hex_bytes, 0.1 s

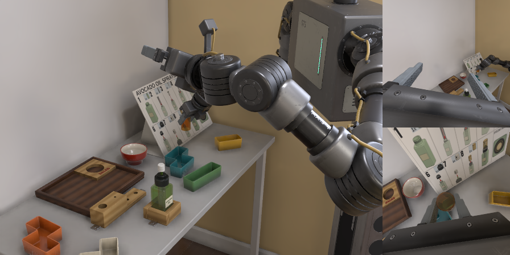R -18 715 1692, -41 76 50, 78 0 63, 38. L -41 272 973, -47 7 88, 82 41 40, 110. Camera 1646, 0 40 91, 100 -1 0

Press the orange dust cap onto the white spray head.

7D76E979988581575AFFF8008007FF800800800000
